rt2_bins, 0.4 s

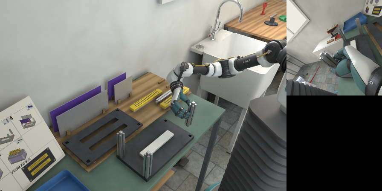R 398 -201 1003, -40 86 -32, 91 41 -3, 19, tips 15 30 124, 21 63 125, 4 64 125, -12 64 122, -28 59 109. Base. Camera 905 555 1742, -28 -75 -60, -95 32 4

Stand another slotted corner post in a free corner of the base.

0 126 148 109 143 123 140 243 129 128 128 128 128 128 128 128 128 128 128 128 128 128 128 128 128 128
